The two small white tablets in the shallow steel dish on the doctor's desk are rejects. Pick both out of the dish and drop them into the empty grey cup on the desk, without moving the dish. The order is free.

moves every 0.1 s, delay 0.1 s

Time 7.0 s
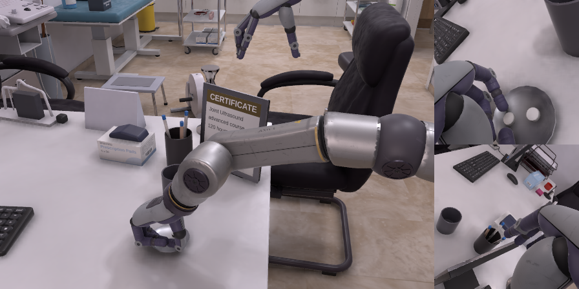C529 R530568474501600500400501504105t516488636i528615637m506616638r482616634 L473647401505600498592494462005t517468613i525430614m505464598r489469588

L500503500
hold
L500502500
hold
Lt499500500
hold
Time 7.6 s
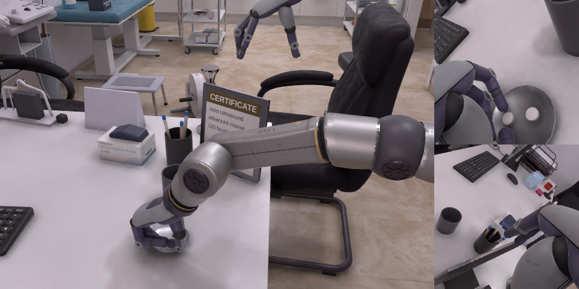C529 R530568474501600500400501504105t516488636i528615637m505616638r482616634 L473647401505600498592494462005t517468613i525430614m506464598r489469588

hold
L500501500t500496500i500503500
Lt500495500i499505500
hold
Lt500497500i499505500
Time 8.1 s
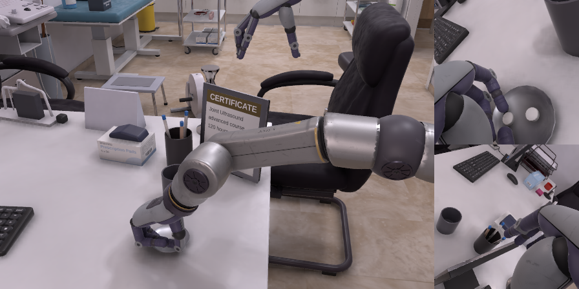C529 R530568474501600500400501504105t516488636i528615637m505616638r482616634 L473647401505600498592494462000t517464613i524434614m506464598r489469588

Li500505500
Lt500498500i500505500
Lt500501499i500501499
Lt500500498i500501498m500502496r500501496
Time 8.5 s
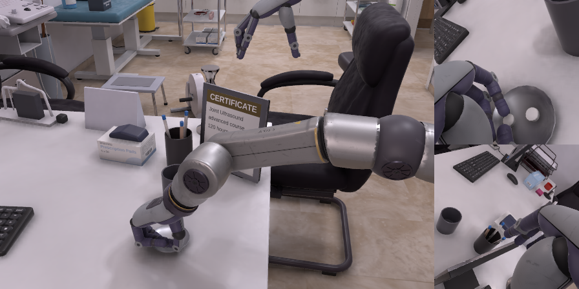C529 R530568474501600500400501504105t516488636i528615637m505616638r482616634 L473647401505600498592494462000t517464613i524438615m505464598r489469588

L500500500m500502495r500502495
Lt501497499i500503499m500502495
Lm500502495r500501495
Lm500502495r500501495
